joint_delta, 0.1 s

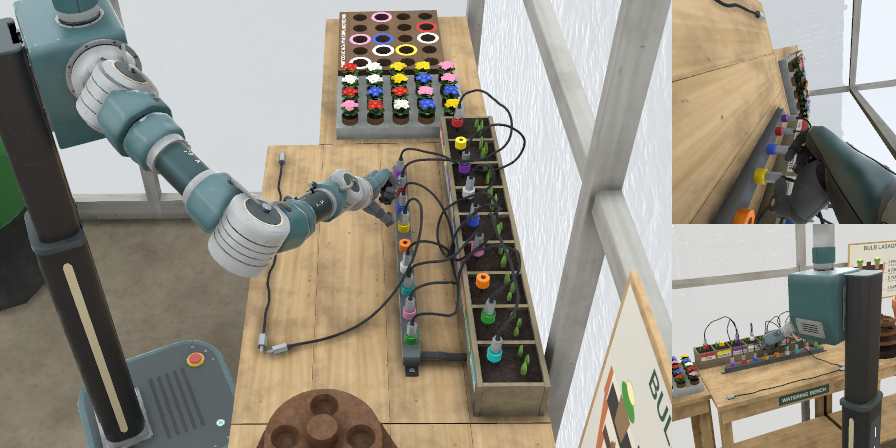R joints 51 69 -85 108 17 -15 4, 544 -225 82, 62 -18 -76, 37 93 8, 14, tips 17 27 107, 17 68 108, 7 43 74, -10 40 69, -21 39 59. Torso joints 763. Base. Camera -41 -1353 1192, 28 69 -67, 92 -40 -3

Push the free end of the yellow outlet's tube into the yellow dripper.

R480547526594481454521500t500499499i500500499m500500500r500500498l500500500 B500500500
